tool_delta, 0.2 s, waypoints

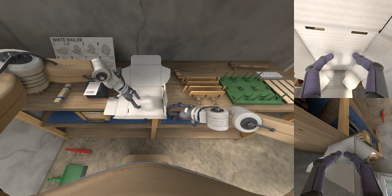R 131 475 297, -54 61 58, -73 0 -69, 4, tips 0 -11 146, 0 9 146. L -53 514 367, 48 88 7, -15 0 99, 50, tips 0 34 146, 0 -33 146. Base. Head 0 52. Camera 533, 0 79 61, 100 0 0

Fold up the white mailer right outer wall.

R513493498503491503502t500499500i500501501 L507499509498501501485t500499499i500510499 B499500500 E496499
